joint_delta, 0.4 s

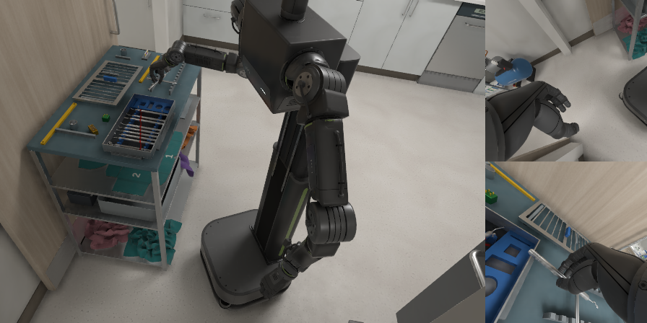R joints -23 21 39 100 19 -54 16, 304 -570 934, 3 -5 -100, 72 -70 6, 7, tips 13 29 105, 20 48 106, 5 49 105, -8 35 51, -18 34 46. L joints 21 56 -119 77 -48 -35 149, 140 380 716, -26 0 -97, -97 0 26, 30, tips 13 -18 105, 18 -61 105, 3 -60 105, -10 -61 102, -23 -62 92. Torso joints 922. Base. Camera 534 745 1807, -34 -61 -72, -92 37 11

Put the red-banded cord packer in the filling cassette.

R390686380466931629115493t501505499i499497499m500498500r500500500l500500500 L500500500500500500500499t500500499i500501500r500500500l500500500 B500500500
